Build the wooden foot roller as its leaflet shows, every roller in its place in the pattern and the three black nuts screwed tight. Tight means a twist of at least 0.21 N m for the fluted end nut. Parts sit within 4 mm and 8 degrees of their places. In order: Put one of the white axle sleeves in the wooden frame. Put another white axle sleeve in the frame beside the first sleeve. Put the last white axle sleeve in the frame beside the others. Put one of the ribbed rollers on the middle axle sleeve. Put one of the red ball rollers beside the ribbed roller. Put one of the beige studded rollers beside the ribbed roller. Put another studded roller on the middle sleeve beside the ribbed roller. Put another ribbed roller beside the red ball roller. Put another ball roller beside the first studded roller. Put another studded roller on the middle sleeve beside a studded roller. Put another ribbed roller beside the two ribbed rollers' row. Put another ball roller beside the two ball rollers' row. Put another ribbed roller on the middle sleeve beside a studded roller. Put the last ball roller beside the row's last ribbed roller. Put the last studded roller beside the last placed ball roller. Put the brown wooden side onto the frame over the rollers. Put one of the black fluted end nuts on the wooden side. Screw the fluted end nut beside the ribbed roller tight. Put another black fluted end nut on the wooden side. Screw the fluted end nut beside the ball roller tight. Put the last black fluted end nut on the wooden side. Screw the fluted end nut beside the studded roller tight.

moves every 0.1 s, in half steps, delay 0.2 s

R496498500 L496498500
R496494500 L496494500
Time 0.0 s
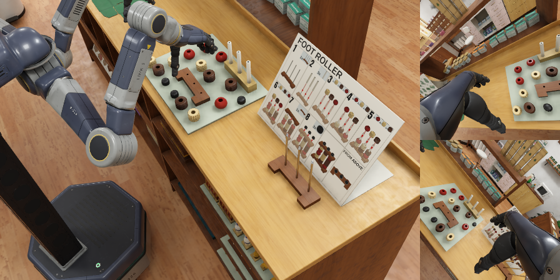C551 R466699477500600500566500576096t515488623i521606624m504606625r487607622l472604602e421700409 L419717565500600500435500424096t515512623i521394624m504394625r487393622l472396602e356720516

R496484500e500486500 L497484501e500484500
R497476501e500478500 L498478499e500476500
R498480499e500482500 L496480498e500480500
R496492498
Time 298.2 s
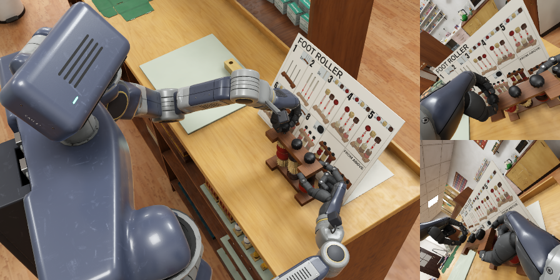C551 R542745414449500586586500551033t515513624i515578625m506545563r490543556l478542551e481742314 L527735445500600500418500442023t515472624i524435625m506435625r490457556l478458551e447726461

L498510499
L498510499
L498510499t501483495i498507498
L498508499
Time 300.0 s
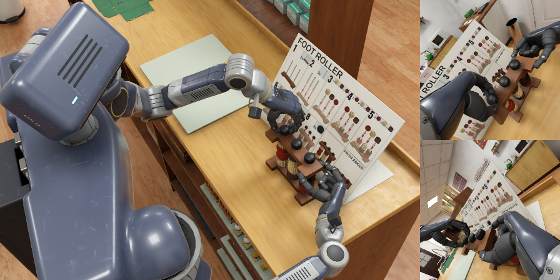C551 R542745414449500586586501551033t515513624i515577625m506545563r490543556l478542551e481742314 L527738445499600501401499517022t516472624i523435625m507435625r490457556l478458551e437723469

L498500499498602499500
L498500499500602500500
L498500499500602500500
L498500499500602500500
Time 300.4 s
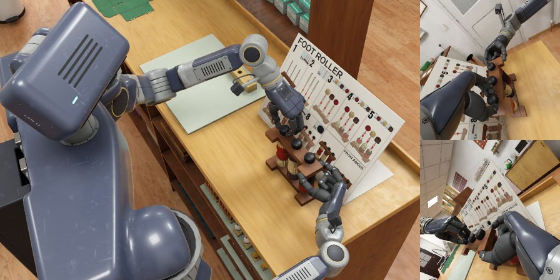C551 R542745414449500586586501551033t515513624i515577625m506545563r490543556l478542551e481742314 L527738445500600501448499586022t516472624i523435625m507435625r490457556l478458551e445714474

L498500499500602500500e583436493
L498500499500602500500
L499500497500596500500t500486496i499506498m499507497e578424483
L499500497500566500500t500495499i500502499m500503499
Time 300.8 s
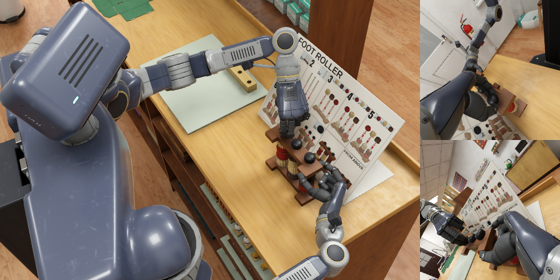C551 R542745414449500586586501551033t515513624i515577625m506545563r490543556l478542551e480742314 L527738445500600500522500597022t516472624i523435625m507435625r490457556l478458551e462701473

Lt500501500i500499500m500499500
L498500499500468500500t499502500i500498500m501498500e481506515
L498500499503420499500t499503500i500497500m500496500
L497500501501398498500t499503500i500496500m500496500
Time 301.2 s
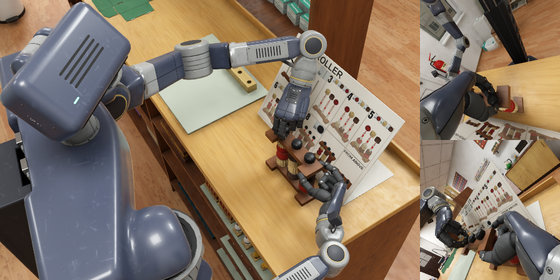C551 R542745414449500586586501551033t515513624i515577625m506545563r490543556l478542551e480742314 L527738445500600500547500588025t517474624i523434625m507434625r490457556l478458551e467695473

L497498501498392499500t500504500i500496500m500495500r500500503l500502503e410554526
L498498499498392499500i500497500m500496500r500501504l500501503
L499498497500394500500t500502500i500498500r500502507l501502505
L499498497501394498500r500500504l501501503e428542499
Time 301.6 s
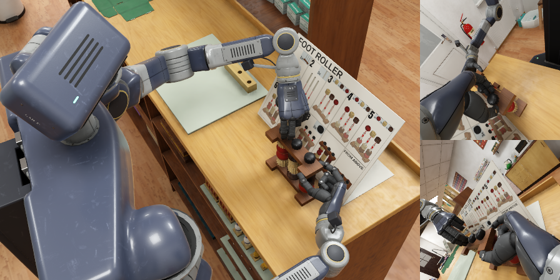C551 R542745414449500586586501551033t515513624i515577625m506545563r490543556l478542551e480742314 L527738445500600501473499596034t515478624i523429625m507429625r490458557l478459552e448706479

L499498497501392498500r500499504
L497498496498392499500r500500502l501501503
L497500496498394499500r500500502
L498500499500394500500
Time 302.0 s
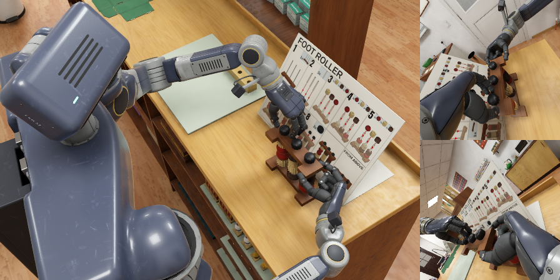C551 R542745414449500586586501551033t515513624i515578625m506545563r490543556l478542551e481742314 L527738445500600501408499538037t515479624i523428625m507427625r490458564l479461557e435714477

L498498499500394500500r500501501l500500502
L499500497502392501500e560512469
L499500497502392501500t500497500i500503500m500504500r500501501
L498500499502392501500t500496500i500504500
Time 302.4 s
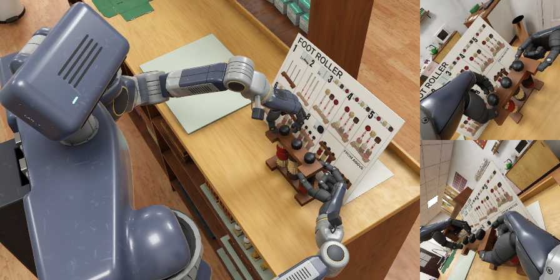C551 R542745414449500586586501551033t515513624i515578625m506545563r490543556l478542551e481742314 L527738445500600499404500470037t515479624i523428625m507427625r490459565l479461559e441720471

L498502499502400501500t500496500m500504500e587494454
L496502498501438503500t500497500i500504500m500504500
L496500498501476503500t500497500i500504500m500504500
Lt500497500i500504500m500504500
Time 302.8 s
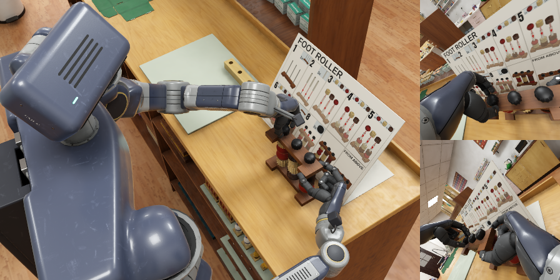C551 R542745414449500586586501551033t515513624i515577625m506545563r490543556l478542551e481742314 L527738445501600500449501414029t515475624i523431625m507431625r490460566l479461560e456720463

Lt500495499i500501500m499502499l500500499
L497500501502508501500t501483495i499506498m499508497r500500498l500500498
L497500501502544501500t502473490i498512496m499513494r500500497l501500497
L497498501499584502500t502473490r500500497e434502542
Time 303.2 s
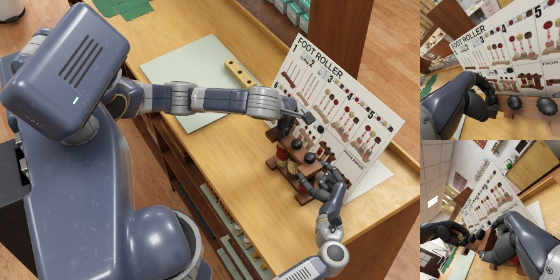C551 R542745414449500586586501551033t515513624i515578625m506545563r490543556l478542551e480742314 L527738445500600500453500412025t515474624i524434625m506433625r490460566l478461559e456720463

L497498501499602502500t502472490i499512496m500513495r500500497l501499497
L497498501500604500500t501473490r500500497e422492542
L498498499499606497500t501475491m500512495l501499498
L498498499498606499500t500477492i498510497m499511496r500499497l500500498
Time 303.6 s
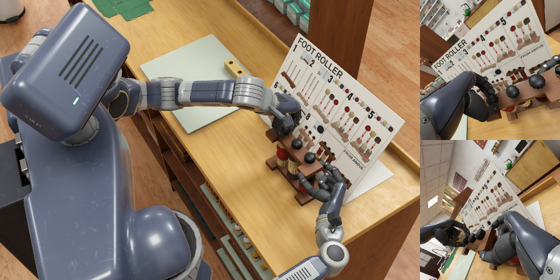C551 R542745414449500586586501551033t515513624i515578625m506545563r490543556l478542551e480742314 L527738445499600500411499454022t516472624i524435625m506435624r490460562l479461556e441719471

L500498500500606500500t500480493i498508497m499510496l500500498
L500498500498606499500t500482494i499508498m500509497r500499497l500500498
L500498500498606499500t499483495i499507498m500508497l500499498
L500498500498606499500r500499498
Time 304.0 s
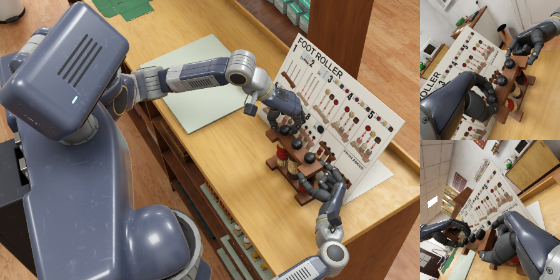C551 R542745414449500586586501551033t515513624i515578625m506545563r490543556l478542551e481742314 L527738445499600501408498540022t516472624i523435624m506435625r490459558l479460553e435713478

L500498500498606499500l500499499
L500498500498606499500e577452501
L501498498498606499500r500499499l500499499
L501498498500606500500t499481494i499508498m500509497
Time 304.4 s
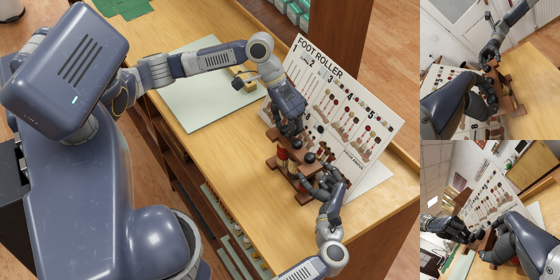C551 R542745414449500586586501551033t515513624i515578625m506545563r490543556l478542551e480742314 L527738445499600501454499589022t516472624i523435625m506435625r490458557l478459552e447705480

L499498497500606500500t499478493i499511497m500511496e597444469
L500498496500600500500t499483495i499508498m500509497
L500498496498570499500t500494499i500503499m500503499
Lt500501500i500499500m500499500
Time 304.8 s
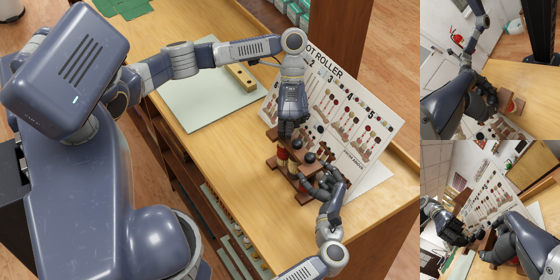C551 R542745414449500586586501551033t515513624i515577625m506545563r490543556l478542551e480742314 L527738445500600501530499595022t516472624i524435625m506435625r490457556l478458551e466694474

L499498497500470500500t500502500i500497500m500497500
L498500499502420501500t499503500i499496500m500496500e440534531
L496500500500398500500t499503500i499496500m500495500
L496498498498394499500i500497500e409548530
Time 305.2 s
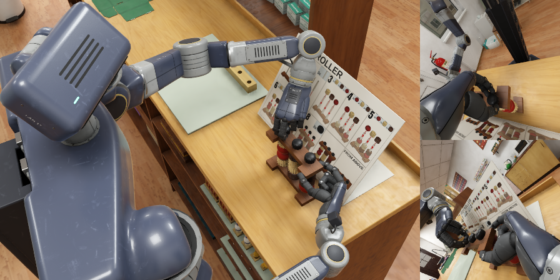C551 R542745414449500586586501551033t515513624i515577625m506545563r490543556l478542551e480742314 L527738445500600501532499595027t517475624i524433625m506433625r490457556l478458551e462696476

L498498499498392499500t499502500i500498500r500502504l500500503
L498498499500392500500t499502500i501498500m500498500r500501504l500501503
L499498497500394500500m500498501r500501503l500501503e426538503
L497498496501394498500r500500502l501502504
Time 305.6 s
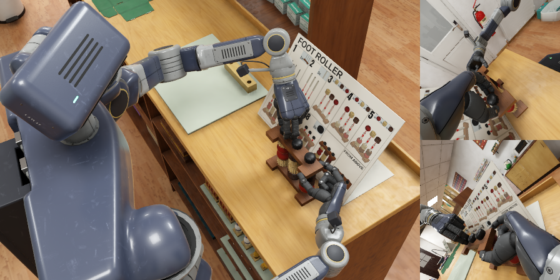C551 R542745414449500586586501551033t515513624i515578625m506545563r490543556l478542551e480742314 L527738445500600501454499589034t516478624i523429625m506429625r490459558l478458552e443707480

L497498496499396497500r500500502l501501504
L497498496498398499500r500500502l500500503
L498500499500396500500i500499501r500500502l500500502
L500500500500394500500r500500502
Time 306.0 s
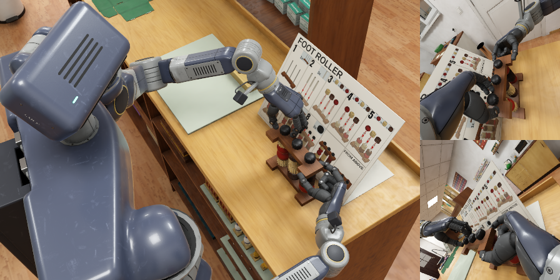C551 R542745414449500586586501551033t515513624i515578625m506545563r490543556l478542551e480742314 L527738445500600500405500530036t516479624i524428625m506427625r490459561l479460557e434714478

L499500497500394500500r500500502e560516469
L498500499502392501500t499497500i500504500m500504500r500501503l501501501
L498500499502392501500t499496500i500507500m500505500
L498500499501396503500t500496500m500505500e590494451
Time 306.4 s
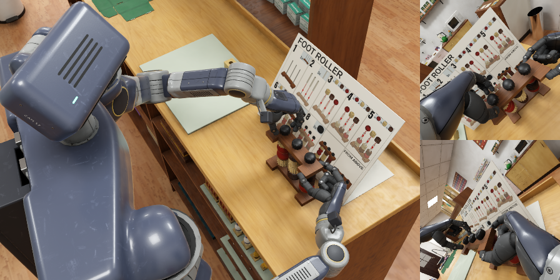C551 R542745414449500586586501551033t515513624i515578625m506545563r490543556l478542551e480742314 L527738445501600499411500454037t516479624i524427626m506427625r490459564l478460558e445718471

L496500498501432503500t500496501i500505500m500505500
Lt500496501m500504500
L496502500501496503500t500496500m500501500
Lt501490497i499507498m500506498r500500499
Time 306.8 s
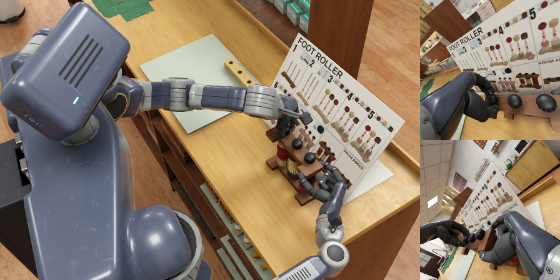C551 R542745414449500586586501551033t515513624i515577625m506545563r490543556l478542551e480742314 L527738445501600500453500412025t515474625i524434626m506433626r490460566l479461559e456718464

L496500498502504501500t502481494i498511497m499510496r500500497l500500498
L498500499502538501500t501485495i498509497m499508496l501500497
L497500501499580502500t501488497i499507498m500506498r500500497e436500542
L496500500499600502500t500490497r500500497l501499497
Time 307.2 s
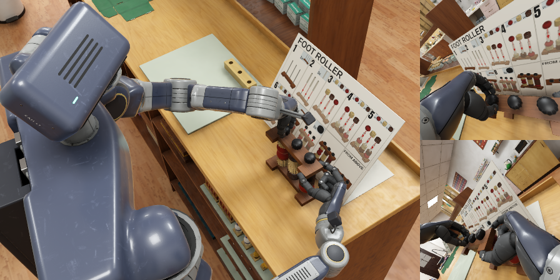C551 R542745414449500586586501551033t515513624i515578625m506545563r490543556l478542551e480742314 L527738445500600501443501418022t516472624i524436626m506435625r490460563l479461557e454718465

L496498500500604500500t500488496
L498500499500606500500t499488497r500500497l500500498e429484539
L498500499498606499500r500500497l500500498
L497498501498604499500t500486497i498507498m500506498l500500498
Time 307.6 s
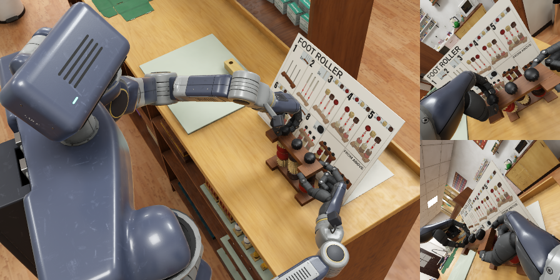C551 R542745414449500586586501551033t515513624i515578625m506545563r490543556l478542551e480742314 L527738445499600501402499480023t516473624i524436625m506435625r491460560l479460555e438716475

L497498501498604499500t500486496r499499498l500499498
L499500502498604499500
L500500500500606500500t500488497i499507498l500499499
L500498500500606500500m500505498r500499499l500499499
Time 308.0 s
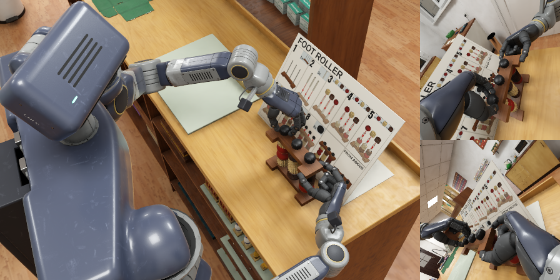C551 R542745414449500586586501551033t515513624i515578625m506545563r490543556l478542551e481742314 L527738445500600501411499547023t516473624i524436625m506435625r490460558l479460552e436710480

L500498500499606502500t499488497
L500498500499606502500r500499499l500499499e588452489
L498498499500606500500r500498499
L499498497500604500500
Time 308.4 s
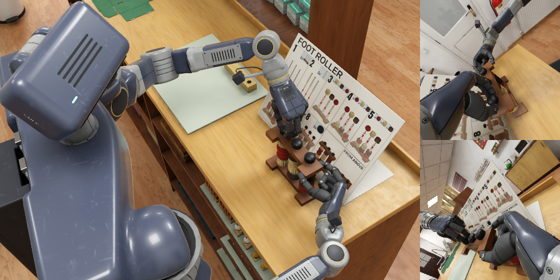C551 R542745414449500586586501551033t515513624i515578625m506545563r490543556l478542551e480742314 L527738445500600501480499598023t516473624i524436625m506435625r490458556l478459551e451701480

L499498497499600502500t499490497i499506498e593448459
L499498497499574502500t500496499i500502499m500502499r500501500
L499498497500536500500t500501500i500499500m500499500
L499498497502476501500t500502500i500498500m500498500
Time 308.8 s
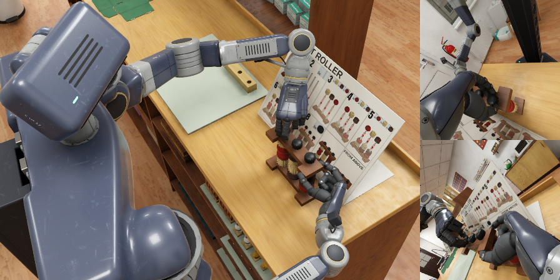C551 R542745414449500586586501551033t515513624i515577625m506545563r490543556l478542551e480742314 L527738445500600500547500589023t516473624i524435625m506435625r490457556l478458551e468692473

L498498499502424501500t499503500i500497500m500496500
L497498501500398500500t499504500i500496500m500495500e415544538
L496498500500394500500t499504500i500494500m500495500r500501504l500501501
L496500498500394500500r500501503l501502505e410544524
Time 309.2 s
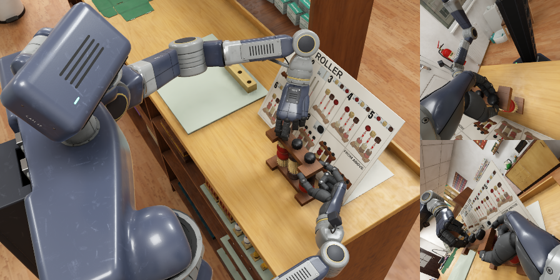C551 R542745414449500586586501551033t515513624i515577625m506545563r490543556l478542551e480742314 L527738445500600501505499600031t516477624i524432625m506431625r490458556l478458551e458698478

L499498497498394499500r500501507l500502504
L499500497498394499500m500497501l501501506
L499498497500396500500m500499500r500500503
L497498496500398500500r500500502l500500504
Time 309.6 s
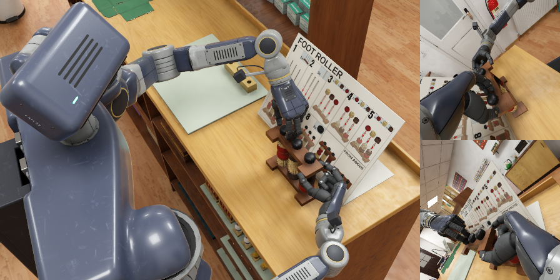C551 R542745414449500586586501551033t515513624i515578625m506545563r490543556l478542551e480742314 L527738445500600500440500580037t515479624i524427625m506428625r490460562l478460555e439707481

L497498496501400498500r500500502l500500502
L498500499501398498500e504520484
L498500499500394500500r500500502
Rt502531493 L499500497500392500500
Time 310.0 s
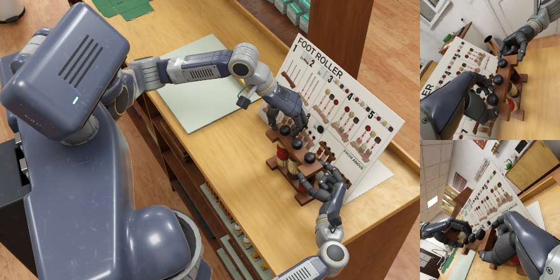C551 R542745414449500586586501551033t514513624i515578625m506545563r490543556l478542551e480742314 L527738445500600500400500506038t515480624i524427625m506427625r490460565l479461559e434713479

L499500497502392501500t500499500i499501500m500501500
L498500499502392501500t500495500i499505500m500504500e590504456
L498500499501394503500
L498498499502424501500t500496500i500505500m500504500
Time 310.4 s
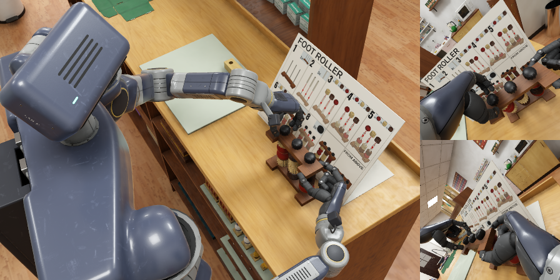C551 R542745414449500586586501551033t515513624i515577625m506545563r490543556l478542551e480742314 L527738445501600500426500432035t515478624i524429625m506428625r490460566l479461560e448717470

L496500498502466501500t500496500i500505500m500504500
L496500500501492503500m500504500
L496500500t500496500i501500500m500499500
Lt500492498i500504499m500504499r500500499l500500499
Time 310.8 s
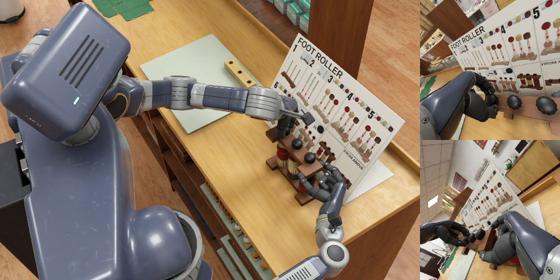C551 R542745414449500586586501551033t515513624i515577625m506545563r490543556l478542551e480742314 L527738445501600500454500411026t515474624i524434626m507433625r490460566l479461560e457717465

Lt501480494i499510497m499509497r500500497l500500497
L497500501502514501500t502474491i498514496m499513495
L497500501500552500500t502477492i498512496m499511495r500500497l501500497e459494533
L497500501500588500500i498512497m500511496r500500497l501499498
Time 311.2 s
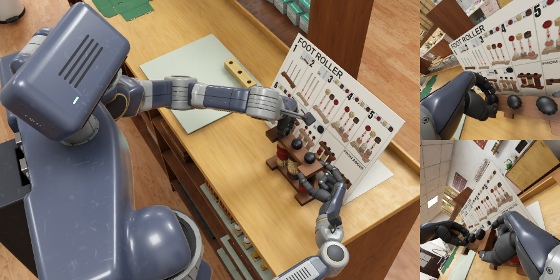C551 R542745414449500586586501551033t515513624i515578625m506545563r490543556l478542551e480742314 L527738445500600501446501416022t516471624i524436625m506434625r491460564l479461557e456717465

L497500501500602500500t501479494i498511497m500510497l501499498
L497500501500606500500t500481494i498510497m500509497r500500497l500500498e421486544
L498500499500606500500t500482495m500508497l500500498
L498500499500604500500t499485496i499508498m500507498r499500497l500500498
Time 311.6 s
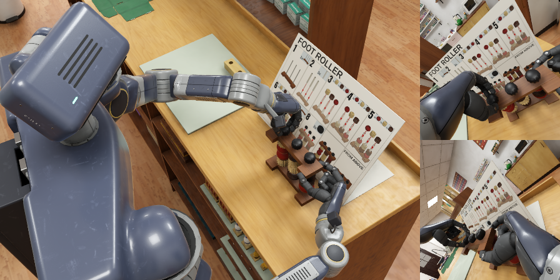C551 R542745414449500586586501551033t515513624i515578625m506545563r490543556l478542551e480742314 L527738445499600501403500476022t516472624i524436625m506434625r491460560l479460554e440715475

L498500499498602499500t499487496i499507498m500506498l500499498
L499500502498602499500t499488496i499506498m500505498r500499498
L499500502498604499500t500489497l500499499
L500500500498604499500t500488497r500499499l500499499
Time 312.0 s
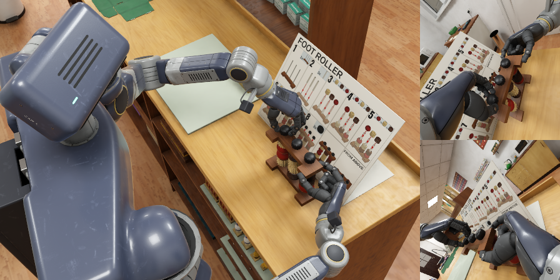C551 R542745414449500586586501551033t515513624i515578625m506545563r490543556l478542551e480742314 L527738445499600501413499550022t516472624i524436625m506434625r490459557l479459552e434709481

L500498500498606499500t500484496i498508498m500507498r500499499
L500498500500606500500t500481494i498510497m500508497e582458492
L501498498500606500500t500480494r500499499
L501498498500606500500t499481494r499499499
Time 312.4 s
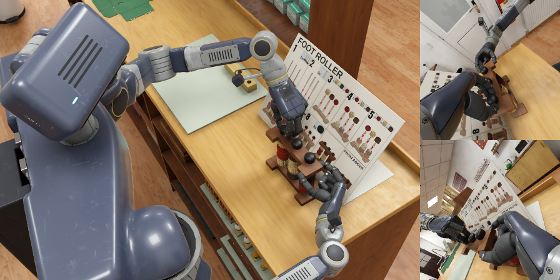C551 R542745414449500586586501551033t515513624i515578625m506545563r490543556l478542551e480742314 L527738445500600501465499594022t516472624i523435625m506434625r490458557l478458551e447702481

L499498497499606502500e598450462
L500498496499598502500t499487496i499507498m500506498
L500498496500566500500t500496499i500502499m500502499r501500500
L500498496500524500500t500501500i500499500m500499500
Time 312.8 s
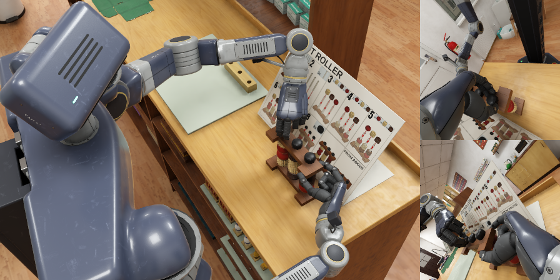C551 R542745414449500586586501551033t515513624i515577625m506545563r490543556l478542551e480742314 L527738445500600500539500592022t516472624i524435625m506434625r490458556l478458551e466692475

L497500496500466500500t500502500i500498500m500497500e475510516
L496500498500418500500t499503500i500497500m500496500
L496500500500396500500t499503500i500495500m500495500r500500501
L498498499501392498500t499504500i500495500r499501502l500500503e405544532
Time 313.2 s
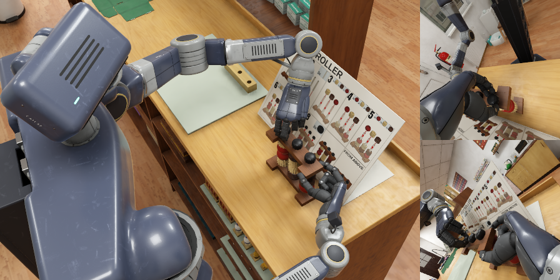C551 R542745414449500586586501551033t515513624i515577625m506545563r490543556l478542551e480742314 L527738445500600501521499598028t516475624i524433625m506432625r491458556l478458551e462694477

L498496499499392497500i500496500m500497500r499502506l500502505
L499498497499394497500m500497501r499501504l501503504
L499500497498396499500l501502504e430530507
L497500496498398499500r500500502l501501504e447536494
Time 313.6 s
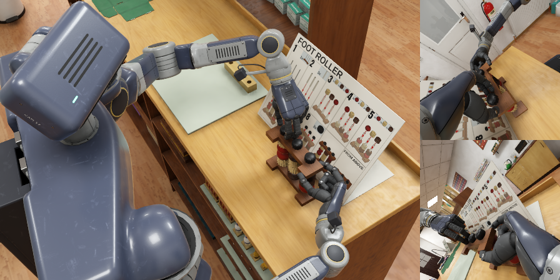C551 R542745414449500586586501551033t515513624i515578625m506545563r490543556l478542551e480742314 L527738445500600501437499577037t515479624i524428625m506427625r490459561l479461556e442704482

L496498498500398500500l500500503e467548477
L498498499500398500500r500500502
L499498497500396500500r500500502l500500501
L499500497500394500500r500500502
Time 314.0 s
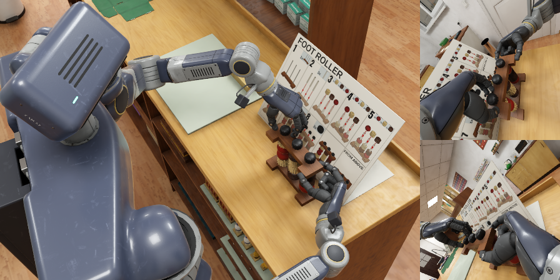C551 R542745414449500586586501551033t515513624i515578625m506545563r490543556l478542551e480742314 L527738445500600500402500521037t515479624i524427625m506427625r490459563l479461559e434712479

L498500499500392500500r500500502
L498500499502392501500t500497500i500502500m500503500e581502469
L498500499502392501500t500495500i500504500m500505500e593490467
L498500499502398501500i500504500m500505500
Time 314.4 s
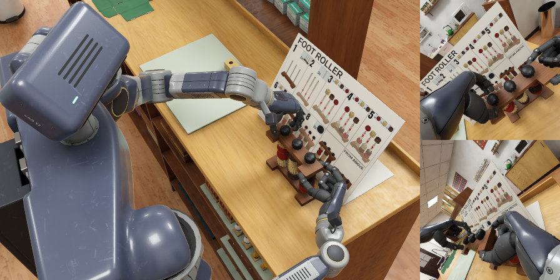C551 R542745414449500586586501551033t515513624i515578625m506545563r490543556l478542551e480742314 L527738445501600499417500445036t515479624i524428625m506428625r490459565l479461560e444717472

L496500498501432503500t500496500i500504500m500505500
Lt500496500i500504500m500504500
Li500504500m500500499
Lt500495499i499501500m500503499
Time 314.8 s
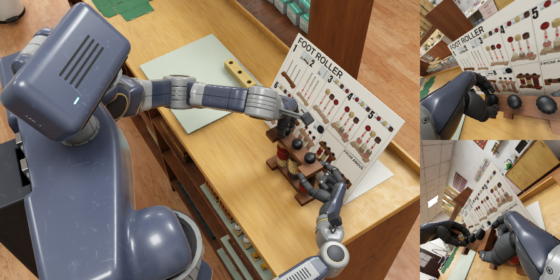C551 R542745414449500586586501551033t515513624i515577625m506545563r490543556l478542551e480742314 L527738445501600500453500412026t516474624i524434625m506433626r490459566l479461560e457717465

Lt501482495i499507498m500510496r500500498l500500498
Lt501478493i498510497m500512496r500500497l501500497
L497500501502518501500t501482494i499508497m500510496
L497500501500560500500t501482495i499509498m499511497r500500497l501499497e453494536
L497500501500592500500r500500497
